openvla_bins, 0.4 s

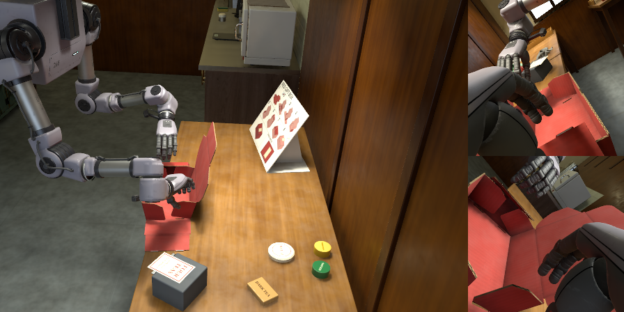R -184 142 1513, 29 63 73, 10 -77 63, 44, tips 15 17 124, 23 76 126, 5 76 125, -13 76 122, -34 77 109. L -282 -5 1738, -7 98 16, -16 -17 97, 56, tips 15 -11 124, 24 -82 126, 5 -83 125, -14 -83 122, -36 -83 110. Base. Camera 1763, 5 -87 -49

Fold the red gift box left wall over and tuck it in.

126 132 145 125 115 112 117 128 128 128 128 128 128 128 128 128 128 128 128 128 128 128 125 129 146 104 138 125 149 128 128 128 128 128 128 128 128 128 128 128 128 128 128 128 128 128 128
